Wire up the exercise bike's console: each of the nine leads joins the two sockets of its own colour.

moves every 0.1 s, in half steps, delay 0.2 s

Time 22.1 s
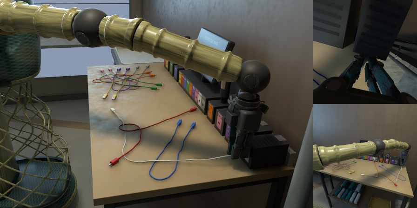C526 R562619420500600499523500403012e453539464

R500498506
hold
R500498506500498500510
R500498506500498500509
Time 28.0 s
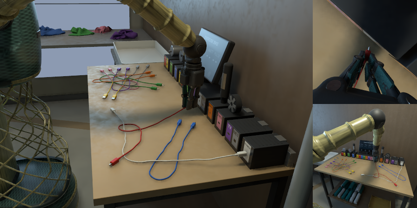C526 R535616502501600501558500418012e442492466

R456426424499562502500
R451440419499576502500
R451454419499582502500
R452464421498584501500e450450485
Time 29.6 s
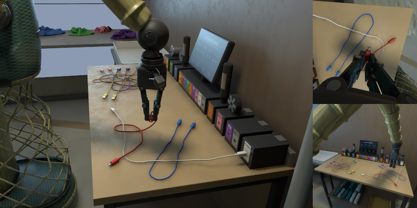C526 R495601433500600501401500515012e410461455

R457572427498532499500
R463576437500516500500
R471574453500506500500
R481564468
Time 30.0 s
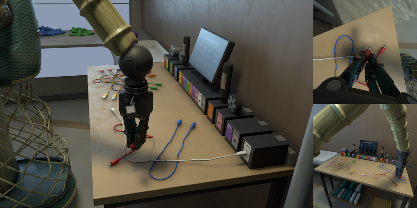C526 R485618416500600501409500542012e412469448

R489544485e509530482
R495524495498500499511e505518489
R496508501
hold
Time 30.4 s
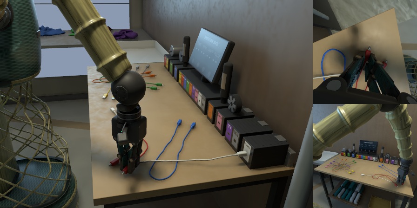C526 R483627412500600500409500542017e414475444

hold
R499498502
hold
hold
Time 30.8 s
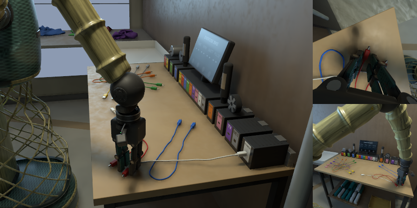C526 R483627413500600500409500542023e414475444

hold
hold
hold
hold
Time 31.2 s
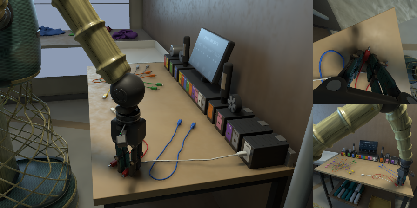C526 R483627412500600500409500542023e414476444

hold
R499482502
R499464502
R499440510500496500500
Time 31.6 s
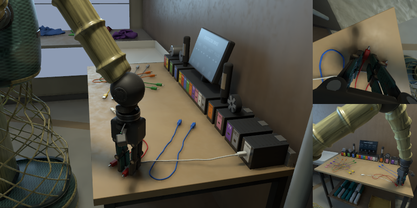C526 R483626412500600500409500542023e413475444

R496432524500490500503
R494448556500476500503e475458518
R490474586499462502504e485468519
R490490611499450502500e494472523
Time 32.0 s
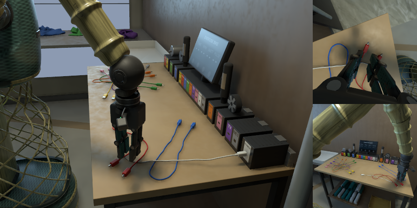C526 R482614418501600500406501533026e408466448

R489494623500444500500e501472529
R488498625502442501500e503476530
R486498625502440501504e504478532
R488498625502440501500e506480533
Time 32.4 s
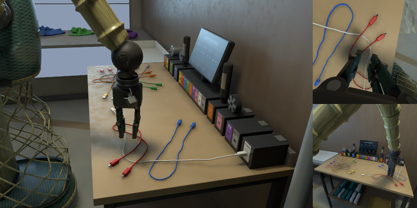C526 R480612443500600500400500494027e408459455

R487496629500442500500e510482534
R487496629500442500500
R488496627502442501504
R488498627501442502500e520492536
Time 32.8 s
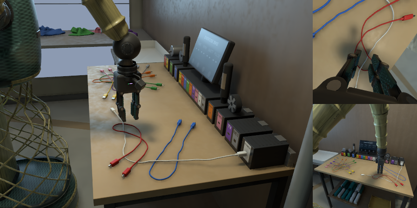C526 R477612474501600499415500447034e411454464

R488498627501442502500e520494536
R488498627502440501500e522496541
R488496627502440501504e524496541
R488496627502442501500e526498542
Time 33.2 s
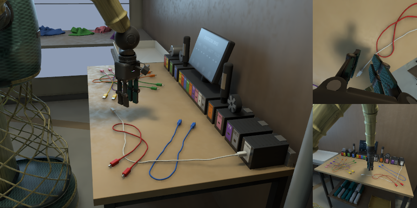C526 R475611498500600499442499418035e416452474

R488498627502442501500e528502544
R488498627502442501500e530506545
R488496627502442501505e532508545
R488496627502442501500e533510548
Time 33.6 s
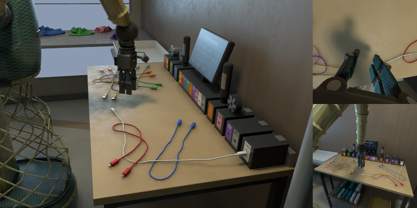C526 R472611525500600499483499401039e422452485

R490496627502442501500e533514550
R490498627502442501500e534518550
R490498627502442501504e536522551
R488496627502442501500e536524553
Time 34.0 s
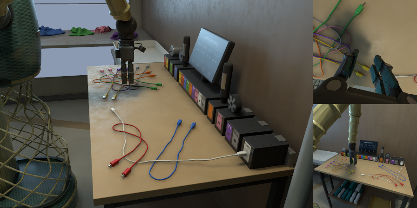C526 R469610552500600499527499404044e429454498

R488496627502442501500e536526553
R490496627504442501500
R490498627504442501504
R488498627502442501500e535536563
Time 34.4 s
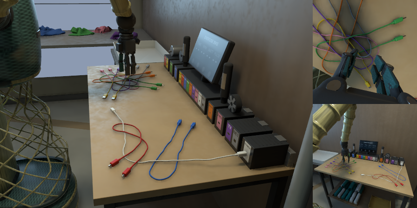C526 R467609580500600499566499425048e437459510

R488496627502442501500e533540562
R490496627502442501500e533540564
R490498627502442501503e531544570
R489506623502446501500e529546572
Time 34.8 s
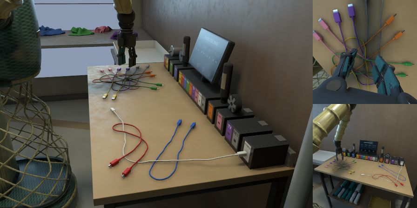C526 R464609607500600499592500460052e444467525

R488516610502452501500e525548571
R492528580502468499500e520542559
R496536548502484499500
R499526520
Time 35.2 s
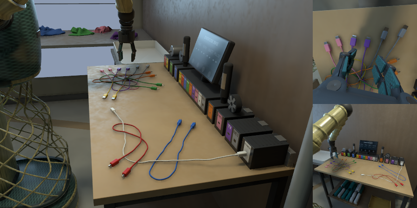C526 R462612630500600499600500494055e450477540

R500514506
hold
hold
hold
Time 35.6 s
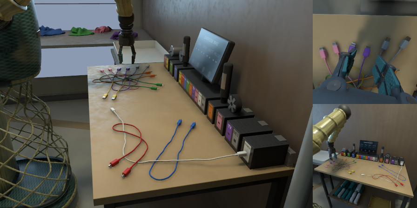C526 R462616633500600500600500496055e451480544

R501512498500502500477
R501526498500502500475
R501542498500504500500
R502548499
R502540499500502500500e512526511
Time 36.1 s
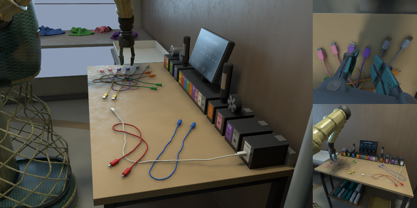C526 R462620633500600500600500495030e451482546

R500524500
R498510499
hold
hold
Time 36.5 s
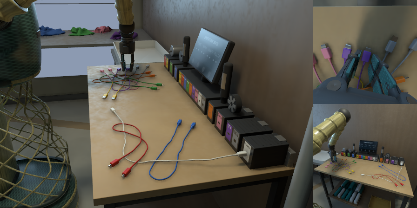C526 R463627633500600500600500493030e453486548

R500500500500500500470
hold
hold
hold
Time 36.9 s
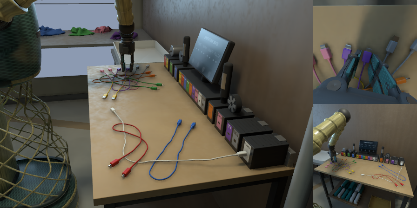C526 R463627633500600500600500493019e453486548

hold
hold
R502484499
R505464495
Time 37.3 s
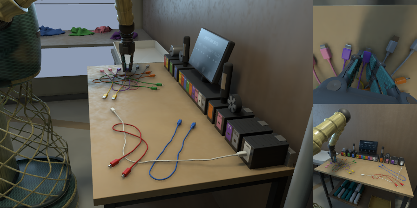C526 R463627633500600500600500493019e453486548

R513434483500506500500
R522412471500514500500e482452442
R537406454500536500500e477446430
R549418438499560502500e471444435
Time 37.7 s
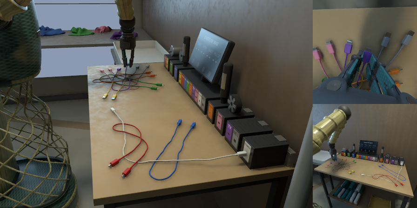C526 R466612628500600500599500485019e450478540

R555440432499576502500e470448449
R558462428498584501500e472456464
R558484428498588499500e477466477
R560500427498588499500e483476487
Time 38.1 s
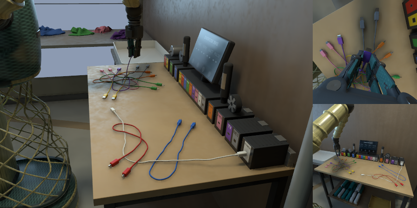C526 R477601615500600501580501440019e444467529

R563522423498586499500e491490494
R561544423498582499500e502504501
R555568430498562499500e517522505
R549582440498540499500e528538505
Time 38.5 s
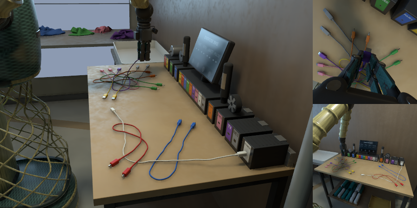C526 R490605598499600500527500404019e443465526

R536586458501520498500e531546508
R524576473501506498500e529544509
R510552486e520532509
R502532494499500498511e511520507
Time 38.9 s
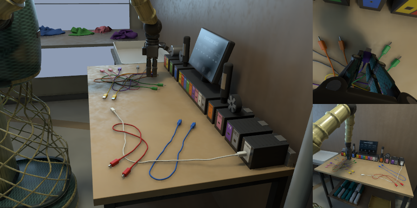C526 R498622588499600500508501400019e449475527

R501514498e505508505
Re501502502
R500500500500498500500
hold
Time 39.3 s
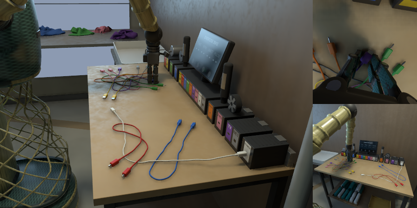C526 R499627587500600500508500400030e451477528

hold
hold
hold
hold
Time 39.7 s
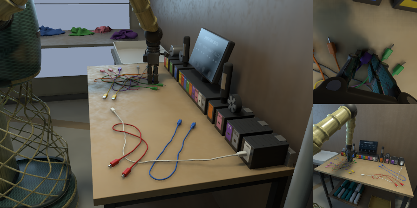C526 R498627587500600500508500400030e451478528

R500484500
R499468502
R498446506500498500500
R496434514500494500508
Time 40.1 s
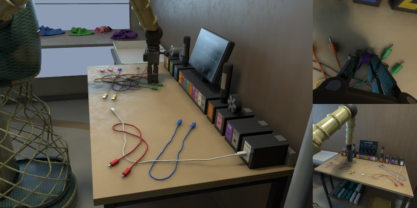C526 R498622588500600500509500400030e450475527

R492444537500480500500
R485464564499464502517
R481476588499450502500e508514525
R479482604500442500507e514524533
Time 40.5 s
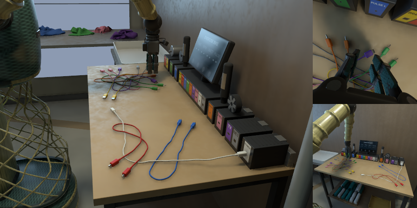C526 R497612595500600500523500403048e446471527

R478496602500444500500
R479510590502454501500
R488522563502472501500
R493530535502486501500
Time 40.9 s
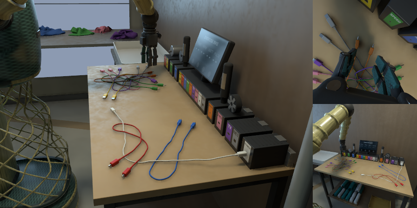C526 R493611616500600499559500419055e450476536

R496522514
R497512505
hold
R500500500
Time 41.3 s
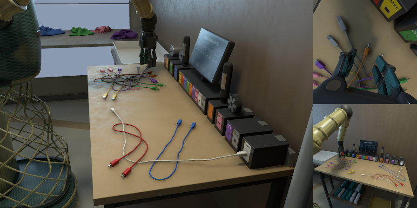C526 R492616621499600500564500423055e451480540

hold
hold
hold
hold
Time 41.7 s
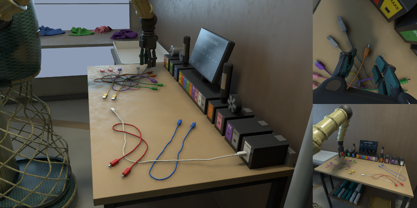C526 R492616621500600500564500423055e451480540

R502512501500502500470
R502526501500504500469
R504540501498506499500e511524513
R503546503501506498484
R501538502
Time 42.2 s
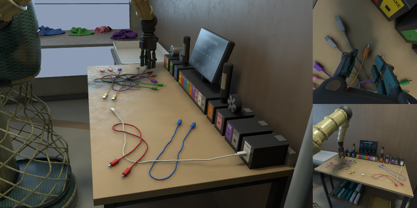C526 R492621621500600500562500421023e453483542

R500522500500500500500
hold
hold
R500500500500500500477
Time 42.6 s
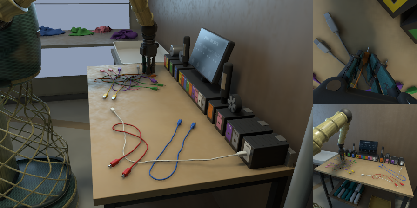C526 R493626621500600500561500421023e454486544

hold
hold
hold
hold
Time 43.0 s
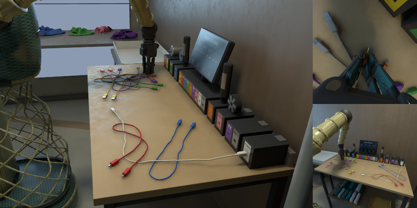C526 R493626621500600500561500421012e454486544

hold
R499486498
R498470493
R496442483500502500500
R496420468500508500500e476446457
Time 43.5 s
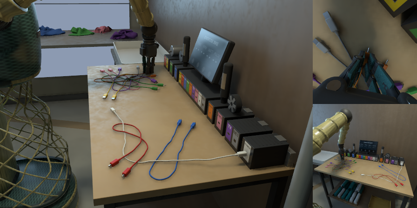C526 R492625621500600500561500421012e453484543

R495410449500524500500e467434444
R493416432500542500500e458426446
R492428419498562501500e450424452
R491444415498576501500e448428462
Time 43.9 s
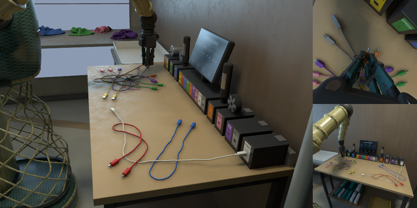C526 R491608612501600501550500414012e446470532

R490460413498582501500
R489474415499584502500
R489484415500584500500
R489492415498584499500e457456497
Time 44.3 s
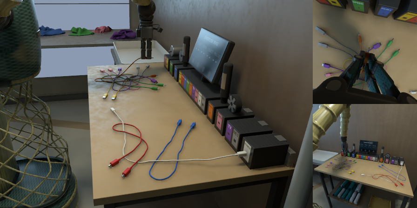C526 R489597594500600500497500400012e435455526

R489502415498584501500e465466501
R489510415498582501500e469472507
R488520412498582499500e477478510
R487532408498580499500e486486513
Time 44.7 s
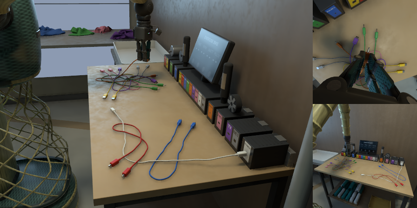C526 R486597573500600500432500427012e426447525

R487548408498572499500
R486562412500560500500
R489576423500540500500
R492582436498520499500
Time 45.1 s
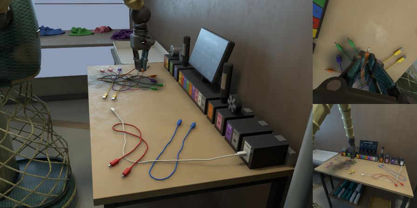C526 R484605556500600500405500468012e426447527

R494578453498508499500
R495566472e538542495
R498546485
R498526491500498500511
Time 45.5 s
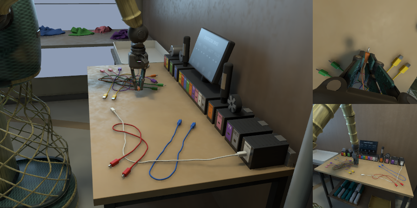C526 R482623542500600500402500482012e436456526

R499510498
hold
hold
hold
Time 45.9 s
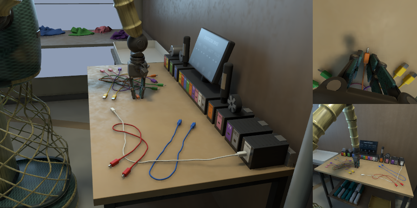C526 R482627541500600500402500481023e438459525

hold
hold
R499500502
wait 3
R500482500
R499464502
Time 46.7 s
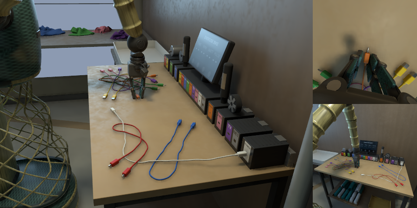C526 R482627541500600500402500481023e438459525

R499442510
R498434524500502500505
R496450557
R493474591499502502509e484486560
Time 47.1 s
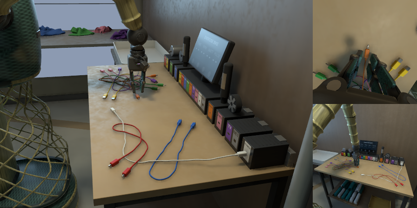C526 R482616544500600500402500482023e431451525

R495490616e492498580
R494494627500504500505e492504587
R492494628e490506586
R492492626500504500504e489508584
